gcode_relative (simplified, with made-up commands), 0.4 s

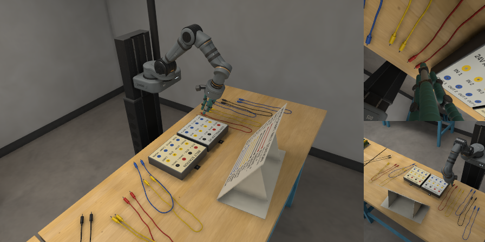R 479 -49 69, -38 5 -92, 91 -13 -38, 24. Base. Camera 1135 -1095 832, -52 65 -56, 80 59 -5

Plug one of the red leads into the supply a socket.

G91 G1 X-31.2 Y5.4 Z-21.7 A0.5 B4.3 C-0.2 S24.2
